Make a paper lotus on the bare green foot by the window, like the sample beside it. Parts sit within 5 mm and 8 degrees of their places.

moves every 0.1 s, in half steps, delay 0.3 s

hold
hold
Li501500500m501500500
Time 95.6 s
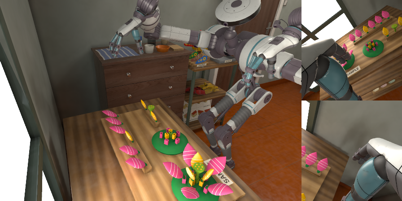C530 R470570494500600500408500460119t521486652i530630654m506630655e502564609 L606574427501600500591499540119t521514652i530370654m506370654e717590415

Li503500500m502500500
Lm503500500
Li503499500
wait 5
Ri501500500m501500500
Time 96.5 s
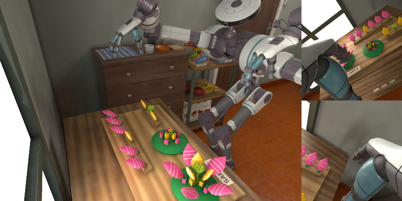C530 R470570494500600500408500460119t521486652i530630654m506630655e502564609 L606574427501600500591499541119t521514652i534370654m509370654e717590416

Ri503500500m502500500
Rm503500500
Ri503501500
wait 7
L500502498
L500502496502500500500
L500504496
L498504496502498500500
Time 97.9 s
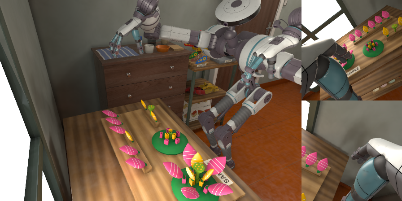C530 R470570494500600500408500460119t521486652i534630654m509630655e502564609 L606574427501600500591499541119t521514652i534370654m509370654e717590416

L498504496502498500500e496508498
L498504494e494508498
L498506492502500500500e494512498
L498508492504498500500
L498508492504498500500
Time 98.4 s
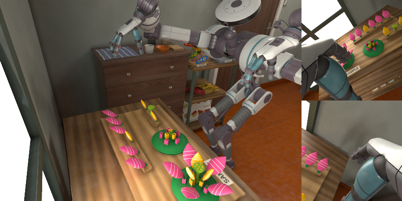C530 R470570494500600500408500460119t521486652i534630654m509630655e502564609 L606575426501600501591499541119t521514652i534370654m509370654e717591416

L496508492504498500500e494510498
L496508492e496514498
L496508492504500500500e492510498
L494510492504500500500e492510498
L494512492504498500500e492512498
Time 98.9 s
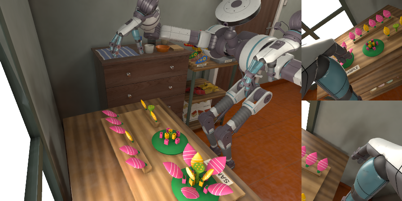C530 R470570494500600500408500460119t521486652i534630654m509630655e502564609 L605577424501600505591497542119t521514652i534370654m509370654e716594415

L494512490504498500500e492514498
L494512490506498500500e492514498
L492512490506498500500e492510498
L490514490506500500500e492512498
L490514490506500500500e484516496
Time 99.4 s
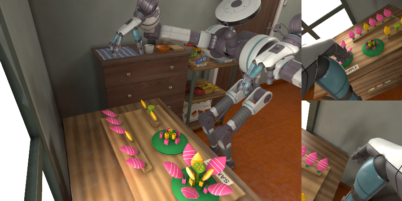C530 R470570494500600500408500460119t521486652i534630654m509630655e502564609 L604580422501600508590496543119t521514652i534370654m509370654e715597415

L488514492506500500500e486516496
L486514492504500498500e484514494
L486516492504500498500e482514494
L484516492506500500500e486516496
L484516492506500500500e484514496
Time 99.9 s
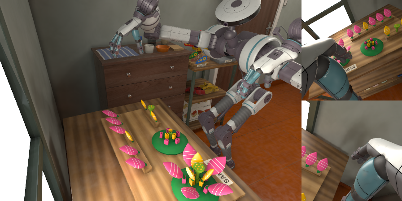C530 R470570494500600500408500460119t521486652i534630654m509630655e502564609 L601583420501599514590493543119t521514652i534370654m509370654e712601414

L482514494506500498500e482514494
L480516494506500498500e476514493
L478516497e480514494
L478516497504502498500e476514493
L478514497504502498500e474512493
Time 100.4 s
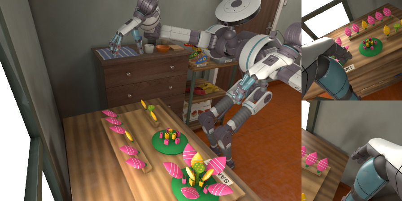C530 R470570494500600500408500460119t521486652i534630654m509630655e502564609 L597587418503598519590489543119t521514652i534370654m509370654e707604413

L476514499506502498500e474512493
L474514499e474510495
L472514501504502498500e470508493
L472514501504502498500e470508493
L472512503504502498500e470506493
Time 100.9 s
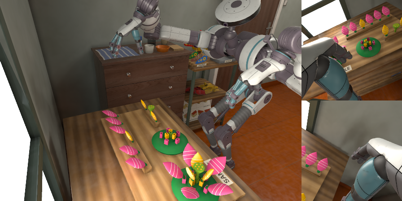C530 R470570494500600500408500460119t521486652i534630654m509630655e502564609 L592591417505597523590485541119t521514652i534370654m509370654e701607411

L472510503502504498500e468504493
L470510503502504498500e468502493
L470510505502502496500e468500493
L470510505502502496500e468500493
L470508505502504496500e468500493
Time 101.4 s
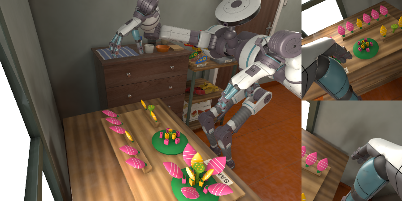C530 R470570494500600500408500460119t521486652i534630654m509630655e502564609 L585594418508596526590482539119t521514652i534370654m509370654e693608409

L470506505e470496493
L470504507500502498500e470492493
L470504507498502496500e470492493
L472504507498504496500e470492495
L472504507500504496500e472488495
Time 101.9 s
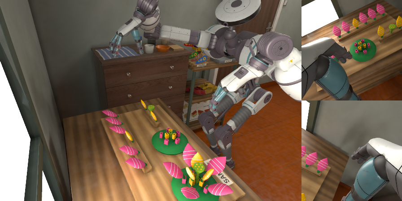C530 R470570494500600500408500460119t521486652i534630654m509630655e502564609 L577597419513595527591478536119t521514652i534370654m509370654e685607407

L472504507500502496500e474488495
L474502505498502496500e474486495
L474500505496502496500e476484495
L476500505496502496500e478484495
L476500507498502496500e478482495
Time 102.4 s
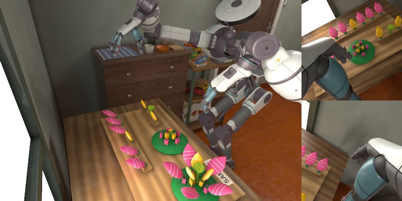C530 R470570494500600500408500460119t521486652i534630654m509630655e502564609 L570598420517595526590474534119t521514652i534370654m509370654e677605405

L478498507498502496500e480478494
L480498504496502496500e478482497
L480498502496502496500e480482496
L482498502496502496500e482480496
L484498502496500496500e486478496
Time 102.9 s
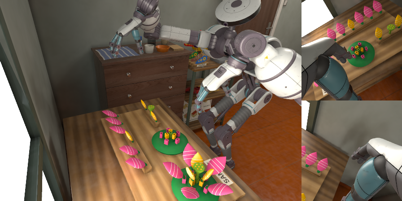C530 R470570494500600500408500460119t521486652i534630654m509630655e502564609 L564598421522595523590471533119t521514652i534370654m509370654e671600404

L484496502496500496500e484480498
L486496502496500496500e484484498
L486496500496500498500e488482498
L488498500496500498500e490482498
L488496500496500498500e490482498
